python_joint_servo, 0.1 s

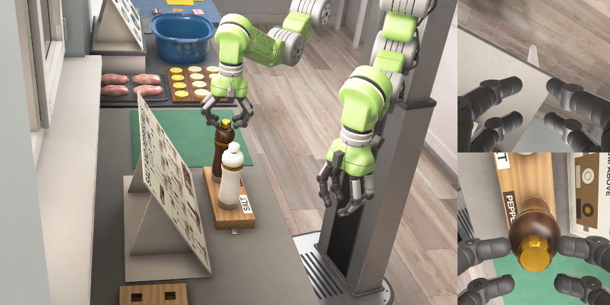R joints -35 8 44 65 107 163 160, 465 69 193, 0 0 -100, 95 -31 0, 35, tips 18 -25 131, 18 25 131, -18 25 130, -18 -25 131. L joints 45 -9 74 53 106 163 -13, 384 502 229, 0 0 -100, -26 97 0, 21, tips 18 18 147, 18 -18 147, -18 -18 146, -18 18 147. Torso joints 769. Base. Camera 994 1253 887, -36 -78 -51, -92 37 8
right.servo_j([-0.607, 0.144, 0.770, 1.143, 1.861, 2.843, 2.786])
right.gripper.move(0.035)
right.move_thumb(0.018, -0.025, 0.131)
right.move_index(0.018, 0.025, 0.131)
right.move_middle(-0.018, 0.025, 0.130)
right.move_ring(-0.018, -0.025, 0.131)
left.servo_j([0.785, -0.158, 1.296, 0.918, 1.855, 2.847, -0.234])
left.gripper.move(0.021)
left.move_thumb(0.018, 0.018, 0.147)
left.move_index(0.018, -0.018, 0.147)
left.move_middle(-0.018, -0.018, 0.146)
left.move_ring(-0.018, 0.018, 0.147)
torso.move(0.769)
base.move(0.000, 0.000, 0.000)

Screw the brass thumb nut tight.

right.servo_j([-0.599, 0.110, 0.863, 1.096, 1.834, 2.879, 2.721])
right.gripper.move(0.040)
right.move_thumb(0.018, -0.030, 0.131)
right.move_index(0.018, 0.030, 0.131)
right.move_middle(-0.018, 0.030, 0.130)
right.move_ring(-0.018, -0.030, 0.131)
left.servo_j([0.785, -0.159, 1.298, 0.918, 1.855, 2.847, -0.234])
left.move_index(0.018, -0.019, 0.146)
left.move_middle(-0.018, -0.017, 0.146)
base.move(0.000, 0.000, -0.001)
